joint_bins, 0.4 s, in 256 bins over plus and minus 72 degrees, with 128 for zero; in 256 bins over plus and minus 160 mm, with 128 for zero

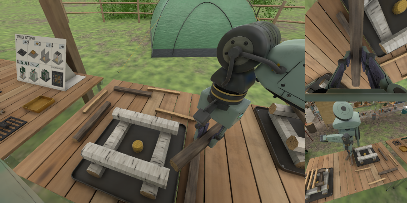R joints 74 114 -51 129 -46 101 -88, 494 14 148, 0 -1 -100, 41 91 -1, 27. Torso joints 519. Base. Camera 230 42 458, 67 38 -64, 49 -87 0

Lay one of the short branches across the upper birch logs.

103 132 132 125 133 129 125 37 128 128 128 128
